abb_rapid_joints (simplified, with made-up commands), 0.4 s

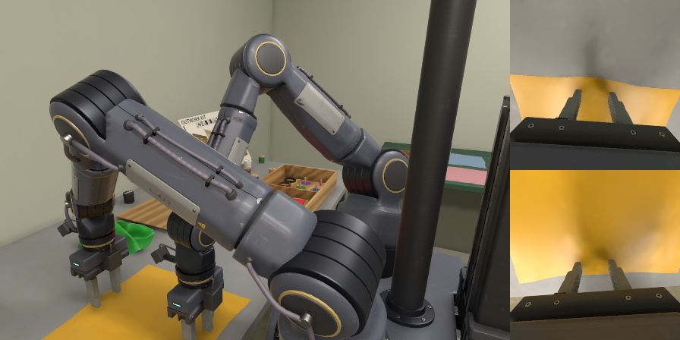R joints -46 62 4 103 -30 34 76, 311 118 20, 0 0 -100, 0 -100 0, 45. L joints -5 61 6 77 -34 50 31, 562 111 21, 0 0 -100, 0 -100 0, 45. Torso joints 530. Base. Camera -12 549 510, 42 -86 -30, -90 -44 1
T_ROB_R: MoveAbsJ [-46.3,62.3,3.5,102.8,-30.3,34.1,76.2], v10, fine, tool0;
T_ROB_R: g_MoveTo 44.5;
T_ROB_L: MoveAbsJ [-4.6,60.8,6.4,76.9,-33.8,50.5,31.5], v10, fine, tool0;
T_ROB_L: g_MoveTo 44.9;
Set_torso [529.7];
Set_base [0.0,0.0,0.0];

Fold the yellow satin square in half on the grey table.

T_ROB_R: MoveAbsJ [-46.1,62.2,3.4,103.0,-30.4,34.0,76.1], v10, fine, tool0;
T_ROB_R: g_MoveTo 45.1;
T_ROB_L: MoveAbsJ [-4.6,60.9,6.4,76.8,-33.8,50.5,31.5], v10, fine, tool0;
Set_base [0.1,0.2,0.0];
